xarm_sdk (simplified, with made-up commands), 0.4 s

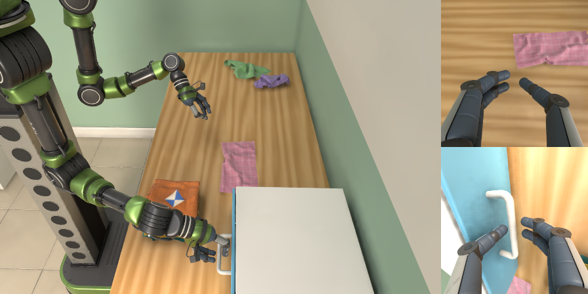R 546 -396 862, 44 0 -90, -90 0 -44, 22, tips 0 -20 146, 12 19 146, -12 19 146. L 473 194 933, 56 0 -83, -10 -99 -7, 15, tips 0 17 145, 12 -16 146, -12 -16 146. Base. Camera 582 -915 1765, -3 74 -67, 100 3 -1
right.set_servo_cartesian([545.8, -395.7, 862.2, -154.2, -0.2, -89.9])
right.set_gripper_position(149)
right.move_thumb(0.0, -20.2, 145.7)
right.move_index(11.5, 18.9, 146.4)
right.move_middle(-11.5, 19.2, 146.3)
left.set_servo_cartesian([472.9, 194.4, 932.5, -175.0, -34.0, -8.5])
left.set_gripper_position(103)
left.move_thumb(0.0, 16.6, 145.2)
left.move_index(11.5, -15.8, 146.4)
left.move_middle(-11.5, -15.7, 146.4)
base.move(0.0, 0.0, 0.0)

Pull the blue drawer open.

right.set_servo_cartesian([545.8, -395.7, 861.9, -154.2, -0.2, -89.9])
right.set_gripper_position(79)
right.move_thumb(0.0, -13.3, 145.7)
right.move_index(11.5, 14.9, 146.4)
right.move_middle(-11.5, 15.2, 146.3)
left.move_thumb(0.0, 16.7, 145.2)
left.move_index(11.5, -16.3, 146.4)
left.move_middle(-11.5, -15.8, 146.4)
